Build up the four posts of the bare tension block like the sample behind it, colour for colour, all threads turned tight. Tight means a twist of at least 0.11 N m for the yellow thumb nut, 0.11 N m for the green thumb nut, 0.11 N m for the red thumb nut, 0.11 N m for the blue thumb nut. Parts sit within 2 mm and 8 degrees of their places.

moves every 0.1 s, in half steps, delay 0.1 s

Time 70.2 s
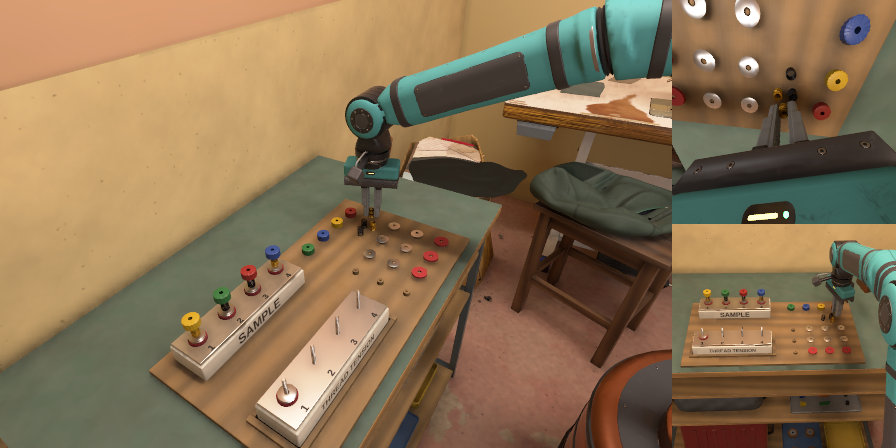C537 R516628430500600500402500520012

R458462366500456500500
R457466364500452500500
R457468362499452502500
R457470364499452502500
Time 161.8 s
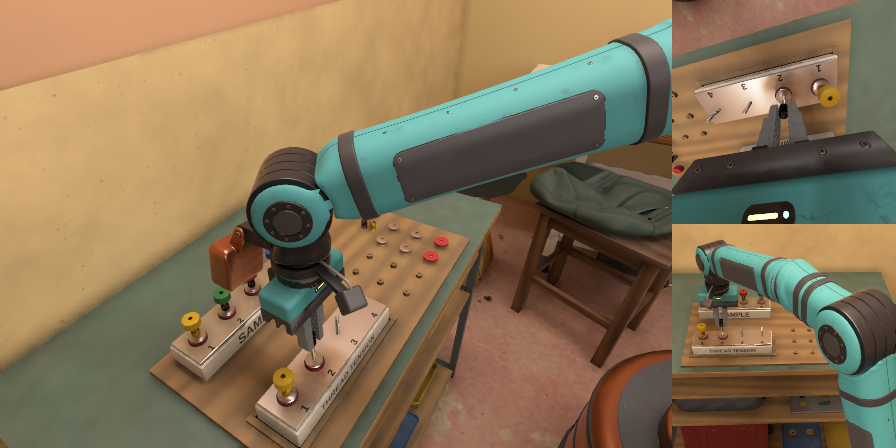C537 R489614335500600500445500417012

R504506502
R502510501
R502512501
R502514501
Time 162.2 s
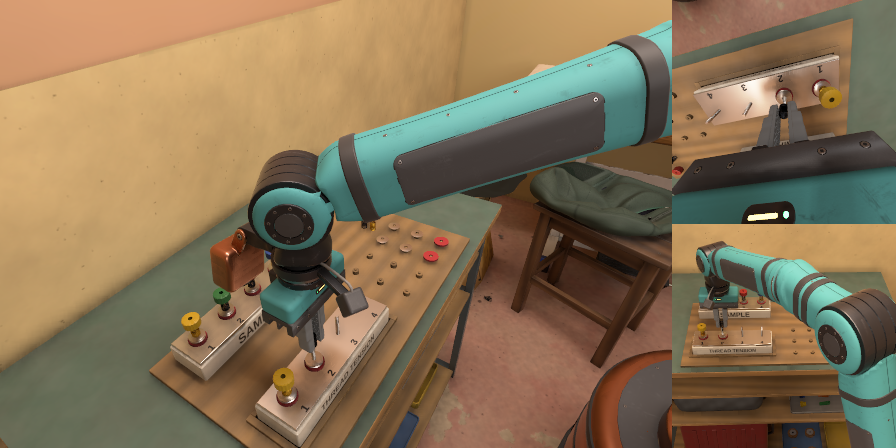C537 R490615335500600500445500417012

R502514501
R502514501
R502514501
R502512501
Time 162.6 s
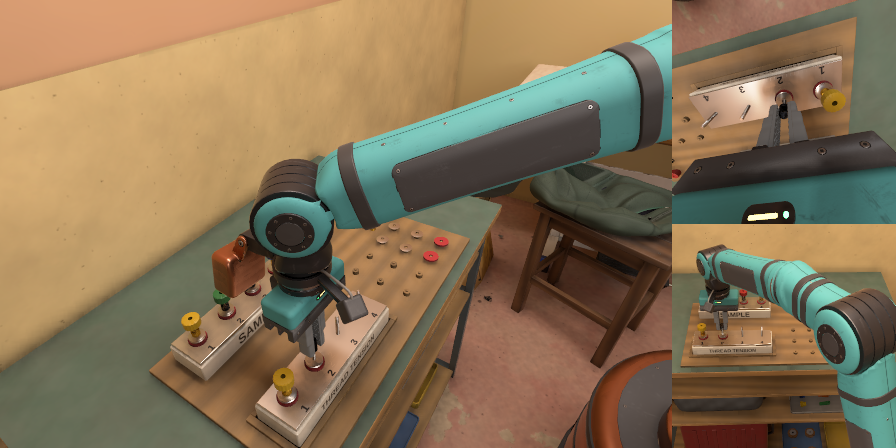C537 R490618335500600500445500417012

R504512502
R502512501
R502512501
R502512501
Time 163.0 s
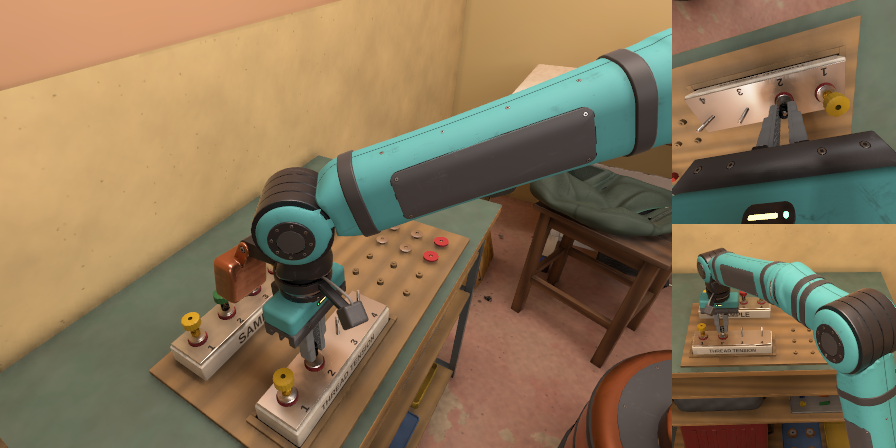C537 R490621335500600500445500417012

R502508501
hold
hold
hold
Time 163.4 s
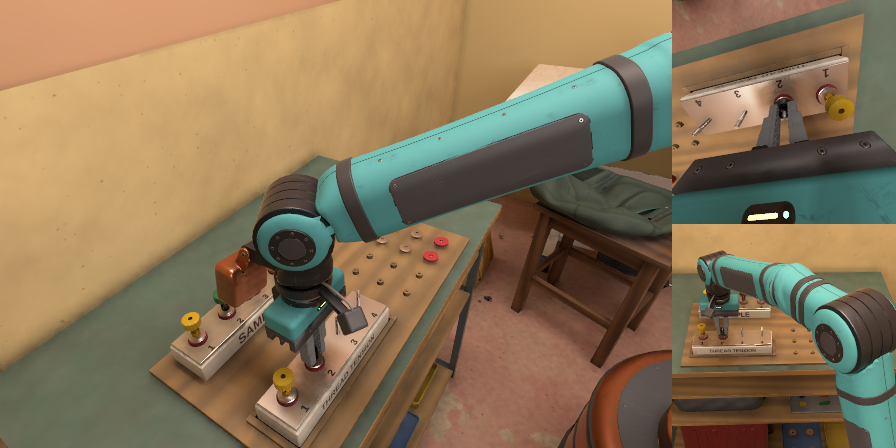C537 R490622335500600500445500417012

R504498502500500500513
hold
hold
hold
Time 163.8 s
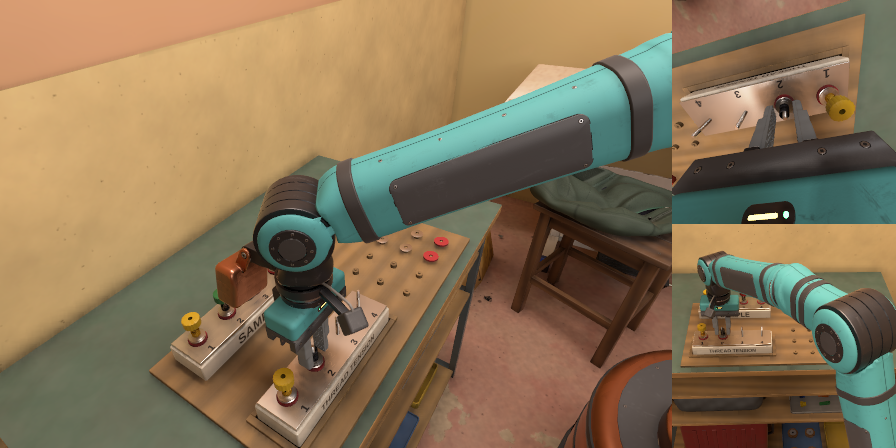C537 R490623335500600500445500417025

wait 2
R502472501
R501448503
R500424511
R499422528499500502513
R496442559
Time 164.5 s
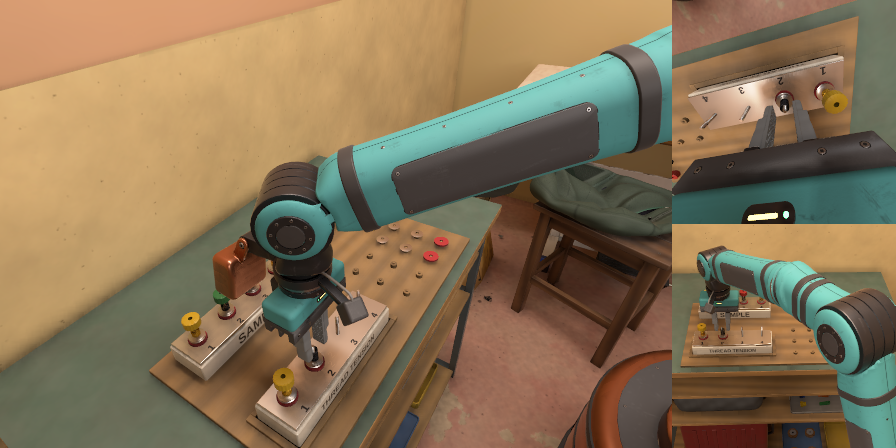C537 R490617335500600500445500417025

R494468593
R491494622
R489512637
R486522642
